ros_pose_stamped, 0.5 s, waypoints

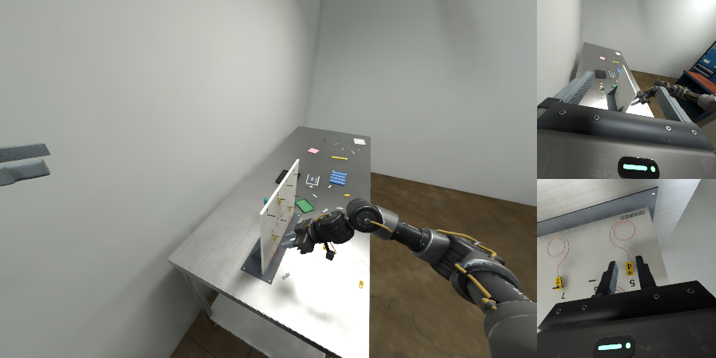R 527 -140 168, 38 58 -72, -83 55 1, 32. L 414 289 607, 62 -77 -12, -77 -63 11, 110. Base. Camera 137 -13 733, 81 -12 -58, -15 -99 0
right_pose: {position: {x: 0.5269, y: -0.1397, z: 0.1681}, orientation: {x: -0.439, y: 0.817, z: 0.180, w: 0.328}}
right_gripper: {position: 0.0321}
left_pose: {position: {x: 0.4142, y: 0.2891, z: 0.6066}, orientation: {x: 0.693, y: -0.287, z: 0.580, w: 0.319}}
left_gripper: {position: 0.1100}
base: {forward: 0.0000, left: 0.0000, turn_left: 0.000}

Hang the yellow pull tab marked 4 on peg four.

right_pose: {position: {x: 0.5289, y: -0.1338, z: 0.1599}, orientation: {x: -0.438, y: 0.817, z: 0.179, w: 0.329}}
left_pose: {position: {x: 0.4145, y: 0.2894, z: 0.6064}, orientation: {x: 0.692, y: -0.287, z: 0.580, w: 0.319}}
base: {forward: -0.0001, left: 0.0000, turn_left: 0.000}
